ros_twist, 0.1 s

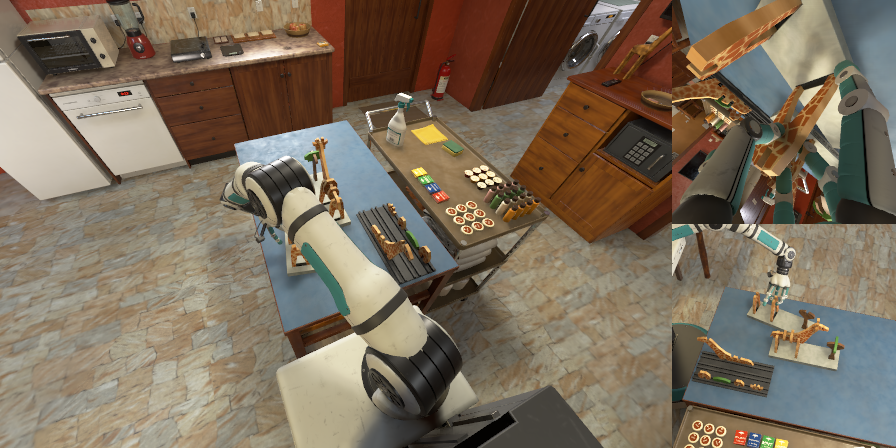R 660 33 141, -9 -65 -76, 98 -20 6, 7, tips 0 -12 146, 89 -29 145, 6 9 145, -7 9 146, -89 -29 145. Base. Camera 13 157 929, 57 -26 -78, -41 -91 0

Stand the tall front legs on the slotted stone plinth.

twist: {linear: {x: 0.000, y: -0.001, z: -0.020}, angular: {x: 0.00, y: 0.00, z: 0.00}}
gripper: {position: 0.018}
thumb: {thumb_x: 0.000, thumb_y: 0.000, thumb_z: 0.000}
index: {index_x: 0.000, index_y: 0.000, index_z: 0.000}
middle: {middle_x: 0.000, middle_y: 0.000, middle_z: 0.000}
ring: {ring_x: 0.000, ring_y: 0.000, ring_z: 0.000}
little: {little_x: 0.000, little_y: 0.000, little_z: 0.000}
cmd_vel: {linear: {x: 0.000, y: 0.000}, angular: {z: 0.00}}
